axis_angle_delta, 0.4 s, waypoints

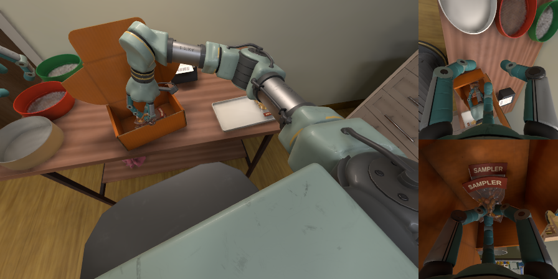R 541 1 51, 7 27 -96, -72 68 14, 8, tips 0 -10 147, 13 9 145, -9 6 147. L 578 236 248, 34 -2 -94, 87 39 31, 51, tips 0 34 147, 29 -17 147, -29 -17 146. Base. Camera 90 -30 486, 49 -24 -83, -44 -90 0

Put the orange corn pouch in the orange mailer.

right position: 0.0 0.0 -1.0; rotation: 0.24 -0.78 -0.58 0.1; gripper: 0.0; thumb: 0.0 0.5 -0.3; index: -0.5 -0.4 -0.3; middle: 0.7 -0.5 -0.4
left position: 0.0 0.0 0.0; rotation: 0.41 -0.91 -0.05 0.1; gripper: 5.2; thumb: 0.0 0.0 0.0; index: 0.1 0.0 0.0; middle: -0.1 0.0 0.1
base: 0.0 0.0 0.0
